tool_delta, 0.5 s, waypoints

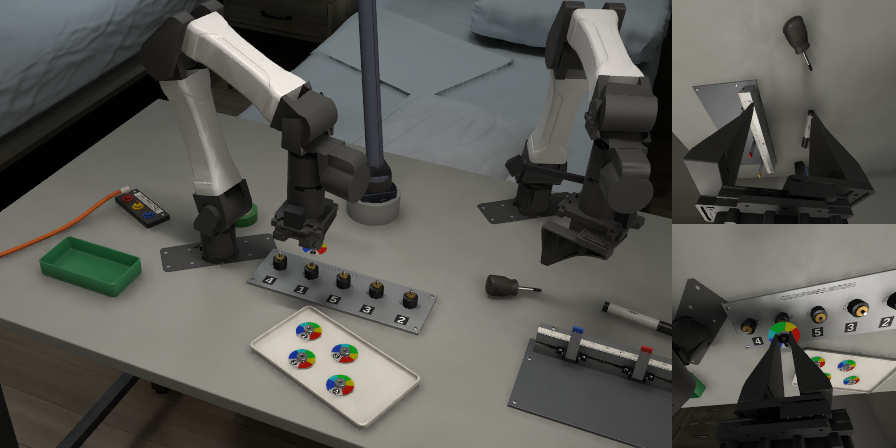R -12 785 1071, -2 100 0, 92 2 -38, 15. L 355 722 986, -1 100 -1, 66 2 75, 75. Camera 861, 2 57 82, 100 -3 0

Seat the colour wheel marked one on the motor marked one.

R500497511500501501490 L500500500500500500500
